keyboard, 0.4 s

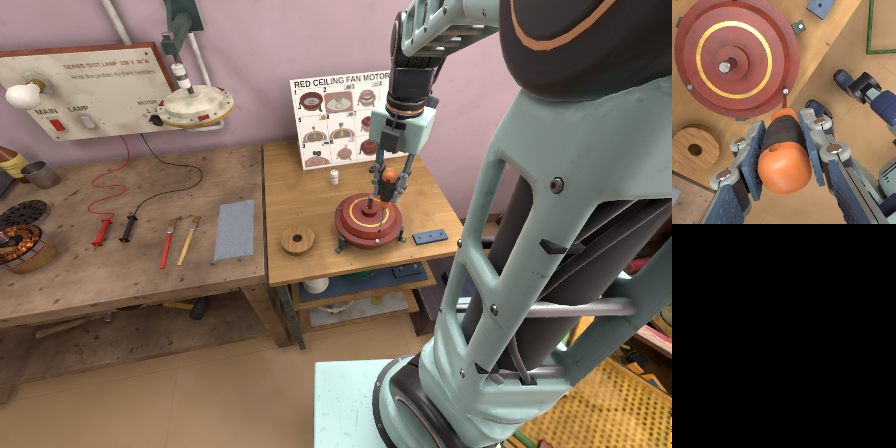R 114 414 429, 0 100 -1, 86 -1 -52, 31. Base. Camera 668, 0 78 62, 100 0 0

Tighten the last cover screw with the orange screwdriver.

> a2 f19 s3 q13 x30
